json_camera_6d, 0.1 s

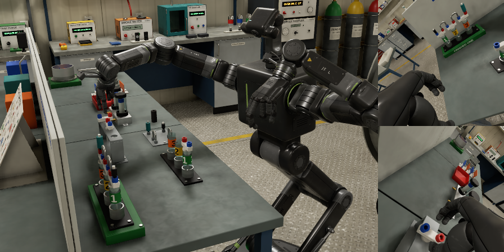R -354 -74 1746, 3 93 36, -37 -32 87, 42, tips 15 19 125, 24 75 125, 6 75 126, -10 41 66, -21 39 60. L 222 -13 1270, 3 93 36, 85 -21 48, 56, tips 15 -11 125, 24 -82 125, 7 -82 125, -10 -40 66, -21 -39 60. Base. Camera 706, -3 -93 -36
{"right": {"position": [-0.354, -0.074, 1.746], "rotation": [-0.927, 0.160, -0.338, -0.373, -0.324, 0.869], "gripper": 0.042, "thumb": [0.015, 0.019, 0.125], "index": [0.024, 0.075, 0.125], "middle": [0.006, 0.075, 0.126], "ring": [-0.010, 0.041, 0.066], "little": [-0.021, 0.039, 0.060]}, "left": {"position": [0.222, -0.013, 1.270], "rotation": [-0.524, -0.289, 0.801, 0.851, -0.213, 0.480], "gripper": 0.056, "thumb": [0.015, -0.011, 0.125], "index": [0.024, -0.082, 0.125], "middle": [0.007, -0.082, 0.125], "ring": [-0.010, -0.040, 0.066], "little": [-0.021, -0.039, 0.060]}, "base": [0.000, 0.000, 0.000]}

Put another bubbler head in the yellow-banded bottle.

{"right": {"position": [-0.355, -0.067, 1.750], "rotation": [-0.927, 0.160, -0.338, -0.373, -0.324, 0.869], "gripper": 0.037, "thumb": [0.015, 0.023, 0.125], "index": [0.024, 0.072, 0.125], "middle": [0.006, 0.071, 0.126], "ring": [-0.010, 0.041, 0.066], "little": [-0.021, 0.039, 0.060]}, "left": {"position": [0.222, -0.013, 1.270], "rotation": [-0.524, -0.289, 0.801, 0.851, -0.213, 0.480], "gripper": 0.056, "thumb": [0.015, -0.011, 0.125], "index": [0.024, -0.083, 0.125], "middle": [0.007, -0.082, 0.125], "ring": [-0.010, -0.040, 0.065], "little": [-0.021, -0.039, 0.060]}, "base": [0.000, 0.000, 0.000]}
